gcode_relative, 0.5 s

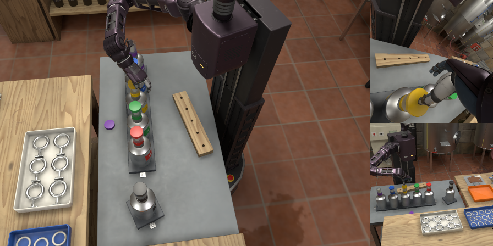R 312 -115 257, 2 -3 -100, -49 87 -4, 64, tips 12 3 105, 20 79 106, 5 79 106, -8 34 55, -18 33 50. Base. Camera 543 658 1250, -27 -45 -85, -89 45 4

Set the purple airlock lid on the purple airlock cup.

G91 G1 X0.9 Y0.1 Z33.8 A0.0 B0.0 C0.0 S70.1
M100 (thumb) -0.5 -4.4 -1.4
